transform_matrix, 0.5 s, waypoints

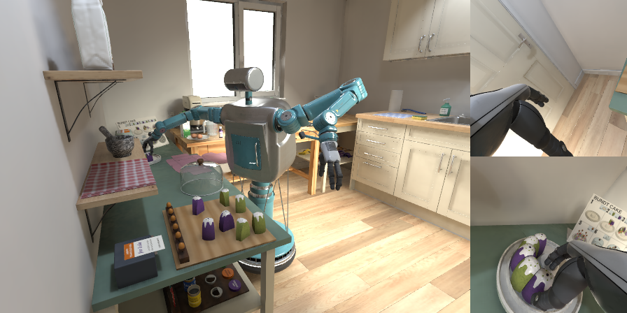R 327 -774 78, 24 3 -97, 8 -100 -1, 58, tips 15 10 124, 24 83 125, 7 83 125. L 349 530 210, 0 0 -100, -73 -68 0, 96, tips 15 12 123, 21 -106 124, 4 -106 125. Base. Camera 1170 808 556, -72 -63 -30, -65 76 -2
right matrix: 0.968 0.081 0.239 0.327 0.077 -0.997 0.027 -0.774 0.241 -0.008 -0.971 0.078; gripper: 0.058; thumb: 0.015 0.010 0.124; index: 0.024 0.083 0.125; middle: 0.007 0.083 0.125
left matrix: 0.683 -0.731 -0.002 0.349 -0.731 -0.683 0.001 0.530 -0.002 0.001 -1.000 0.210; gripper: 0.096; thumb: 0.015 0.012 0.123; index: 0.021 -0.106 0.124; middle: 0.004 -0.106 0.125
base: 0.000 0.000 0.000

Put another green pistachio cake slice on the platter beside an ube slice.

right matrix: 0.914 0.356 0.195 0.350 0.346 -0.934 0.086 -0.678 0.213 -0.011 -0.977 0.116; gripper: 0.060; thumb: 0.015 0.009 0.124; index: 0.024 0.084 0.125; middle: 0.007 0.084 0.125
left matrix: 0.673 -0.739 0.002 0.349 -0.739 -0.673 0.001 0.531 0.001 -0.002 -1.000 0.210
